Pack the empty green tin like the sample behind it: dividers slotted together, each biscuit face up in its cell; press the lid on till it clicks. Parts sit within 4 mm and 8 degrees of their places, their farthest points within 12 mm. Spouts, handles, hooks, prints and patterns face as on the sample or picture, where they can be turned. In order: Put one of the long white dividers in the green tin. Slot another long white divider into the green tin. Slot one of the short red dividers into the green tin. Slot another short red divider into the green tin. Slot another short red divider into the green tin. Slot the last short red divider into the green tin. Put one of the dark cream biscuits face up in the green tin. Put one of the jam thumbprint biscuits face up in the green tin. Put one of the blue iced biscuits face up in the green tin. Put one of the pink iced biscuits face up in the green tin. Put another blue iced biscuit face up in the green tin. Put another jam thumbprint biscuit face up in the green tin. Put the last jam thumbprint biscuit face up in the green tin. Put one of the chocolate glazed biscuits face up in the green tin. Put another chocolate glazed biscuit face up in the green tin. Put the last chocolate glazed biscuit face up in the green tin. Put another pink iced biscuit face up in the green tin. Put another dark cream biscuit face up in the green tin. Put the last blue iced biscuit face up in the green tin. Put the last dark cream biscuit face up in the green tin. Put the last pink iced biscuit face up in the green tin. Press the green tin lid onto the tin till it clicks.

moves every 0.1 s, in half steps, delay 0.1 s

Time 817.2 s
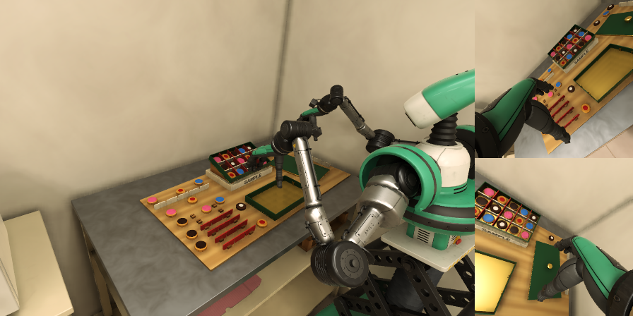C527 R582607532500600500447500585096t515488623i521606624m504606625r487607622l472604602e662609523 L530608438500600500554500416096t515512623i521394624m504394625r487393622l472396602e563616358

hold
B500502501
B500509503
B500518506
B501528508
B501537511
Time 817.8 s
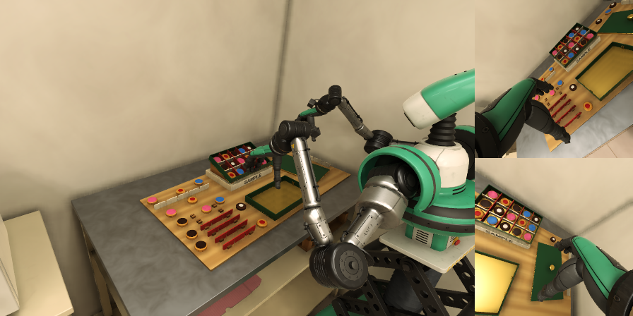C527 R576607528500600500446500584096t515488623i521606624m504606625r487607622l472604602e655610519 L525608433500600500555500417096t515512623i521394624m504394625r487393622l472396602e559616353

B501545513
R496500497 B501550515
B501554517
B500557518
B500559518
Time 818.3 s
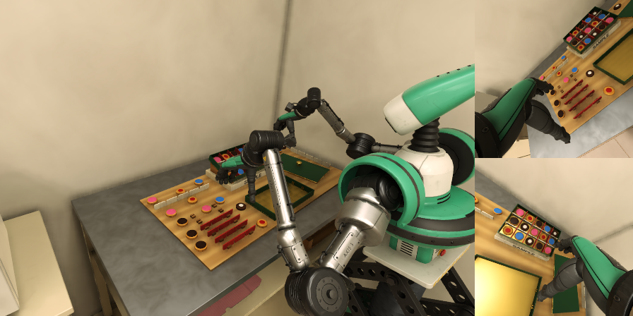C527 R548607509500600500442500581096t515488623i521606624m504606625r487607622l472604602e628609505 L503608412500600500560500420096t515512623i521394624m504394625r487393622l472396602e541616334

B501559518
B501557518
B501553517
B500548515
B501541512
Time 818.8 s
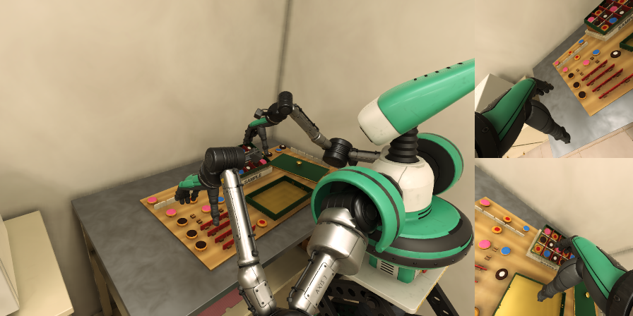C527 R519607487501600500437500577096t515488623i521606624m504606625r487607622l472604602e600609488 L480609387500600500564500423096t515512623i521394624m504394625r487393622l472396602e523616312

B500534510
B501525508
B500516505
hold
hold
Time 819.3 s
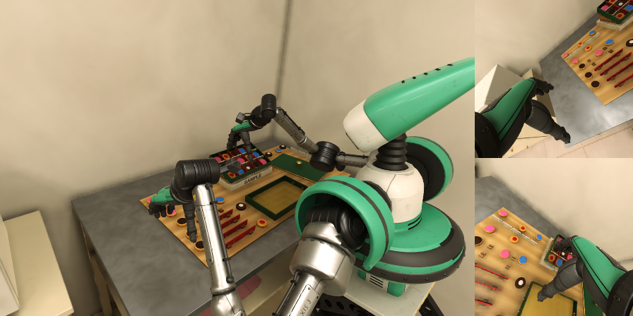C527 R508607477501600500435500576096t515488623i521606624m504606625r487607622l472604602e589609480 L471609376500600500566500425096t515512623i521394624m504394625r487393622l472396602e516616303

hold
hold
L499500498
hold
hold
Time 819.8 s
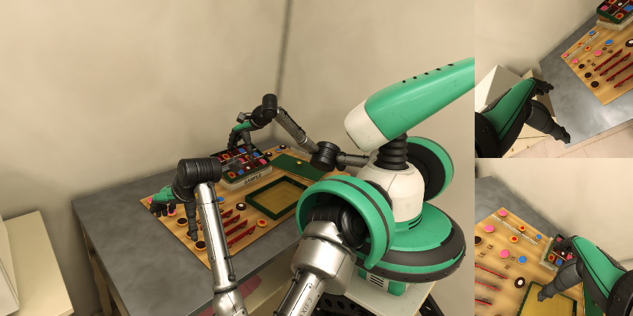C527 R509607477501600500435500576096t515488623i521606624m504606625r487607622l472604602e589609481 L472608377500600500566500425096t515512623i521394624m504394625r487393622l472396602e516616303

hold
hold
hold
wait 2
Ri501500500r500489501l500498501
Ri502500500m501500500r500458494l502476507
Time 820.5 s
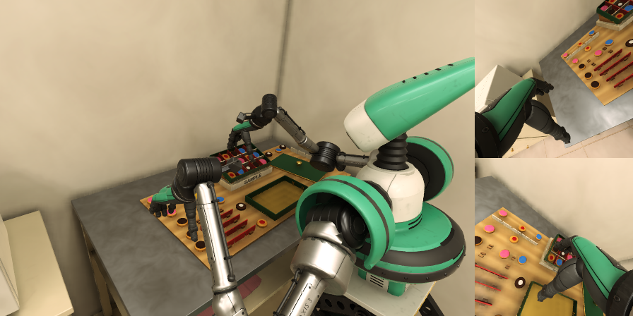C527 R509607477500600500435500576096t515488623i521606624m504606625r487604622l472604603e589609481 L472608377500600500566500425096t515512623i521394624m504394625r487393622l472396602e516616303

Ri502500500m502500500r502437467l506446496
Rm502500500r503450448l507440468
Rl505462455
Rl501489465
Rl500500486
